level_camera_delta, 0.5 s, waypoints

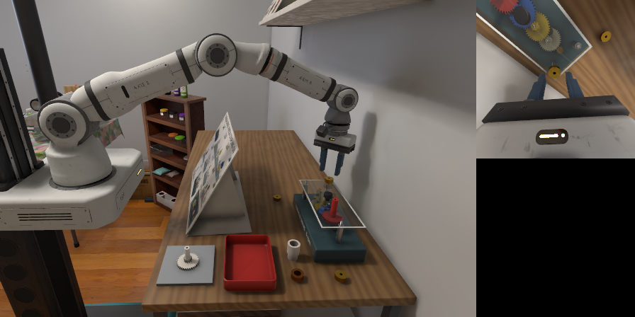R 292 373 797, -1 100 1, -77 -1 64, 38. Base. Camera 1324, 0 39 92, 100 -1 0

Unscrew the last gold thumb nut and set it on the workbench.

R502533498499505500500 B500500500
